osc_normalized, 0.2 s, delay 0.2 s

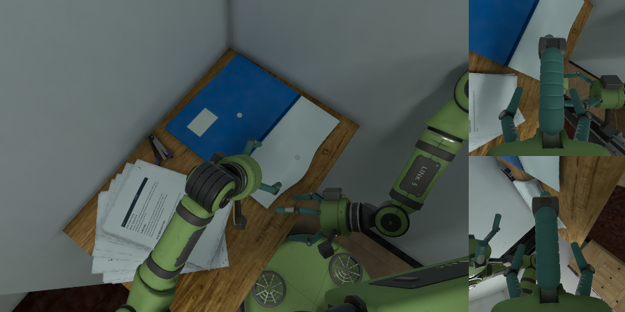R 285 125 840, 30 81 -50, -17 -47 -87, 102. L 388 174 920, 29 -47 -83, 8 -86 51, 102. Camera 190 265 1589, 34 -6 -94, -22 -98 -1

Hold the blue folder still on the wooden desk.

done
